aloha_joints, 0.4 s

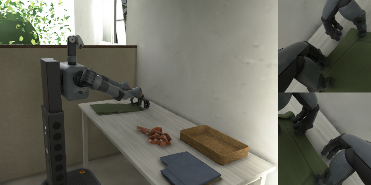R joints 59 9 -58 46 31 -46 41, 739 18 821, 3 0 -100, 97 26 3, 52, tips 17 12 123, 27 81 125, 6 81 124, -16 81 121. L joints 63 41 -79 68 66 -31 23, 730 141 825, 3 -2 -100, -89 45 -3, 28, tips 17 -24 123, 26 -69 125, 6 -69 124, -15 -69 121. Torso joints 663. Base. Camera -496 -1658 1548, 56 79 -27, 82 -57 4
[1.094, 0.724, -1.381, 1.185, 1.145, -0.545, 0.405, 0.29, 0.017, -0.024, 0.123, 0.026, -0.069, 0.125, 0.006, -0.069, 0.124, -0.015, -0.069, 0.121, 1.025, 0.160, -1.016, 0.801, 0.538, -0.809, 0.708, 0.54, 0.017, 0.012, 0.123, 0.027, 0.081, 0.125, 0.006, 0.081, 0.124, -0.016, 0.081, 0.121, 0.663, 0.000, 0.000, 0.000]

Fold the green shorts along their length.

[1.091, 0.730, -1.376, 1.162, 1.190, -0.537, 0.349, 0.30, 0.017, -0.024, 0.123, 0.025, -0.069, 0.125, 0.006, -0.069, 0.125, -0.015, -0.069, 0.121, 1.022, 0.153, -1.020, 0.788, 0.531, -0.796, 0.714, 0.55, 0.018, 0.012, 0.124, 0.027, 0.081, 0.125, 0.006, 0.080, 0.124, -0.016, 0.081, 0.121, 0.663, 0.000, 0.000, 0.000]
